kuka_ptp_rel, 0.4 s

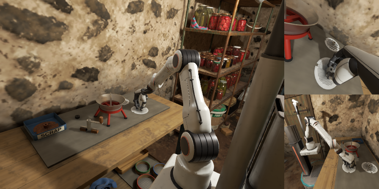R joints 46 33 93 33 29 -67, 597 -440 35, 0 -1 -100, 95 -32 0, 17, tips 22 47 176, 34 85 177, 9 85 177, -14 57 88, -30 56 79. Torso joints 426. Base. Camera -15 600 662, 46 -80 -39, -85 -53 8

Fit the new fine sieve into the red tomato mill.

PTP_REL {A1 0.00, A2 -0.60, A3 -0.08, A4 -1.07, A5 0.60, A6 0.85}
GRIP(2.0)
SET_thumb({thumb_x -0.7, thumb_y 1.2, thumb_z -0.4})
SET_ring({ring_x -0.3, ring_y 1.4, ring_z -4.9})
SET_little({little_x -1.0, little_y 1.6, little_z -4.7})
